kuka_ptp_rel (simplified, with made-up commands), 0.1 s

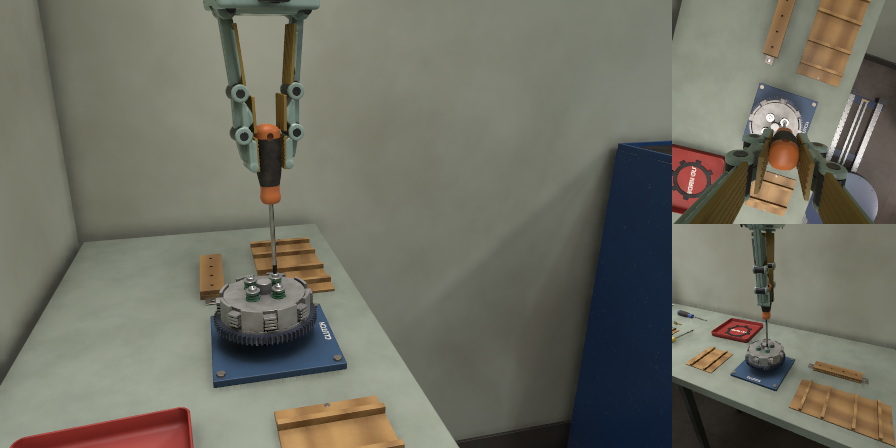R joints 3 32 99 -1 48 38, 798 -38 269, 0 -1 -100, -64 -77 0, 31. Torso joints 153. Base. Camera 429 524 395, 42 -85 -32, -90 -44 0

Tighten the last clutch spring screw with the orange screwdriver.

PTP_REL {A1 0.27, A2 -0.15, A3 0.28, A4 0.55, A5 -0.39, A6 8.09}
GRIP(21.3)
